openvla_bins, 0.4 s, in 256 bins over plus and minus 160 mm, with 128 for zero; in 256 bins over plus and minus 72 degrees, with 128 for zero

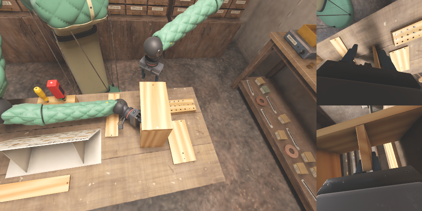R -40 118 804, 82 53 -19, -13 50 86, 16. L -46 -146 845, -12 51 85, 89 44 -13, 66. Base. Camera 868, 13 -51 -85

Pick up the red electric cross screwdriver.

128 128 128 128 128 128 0 39 128 102 130 121 116 152 128 128 128
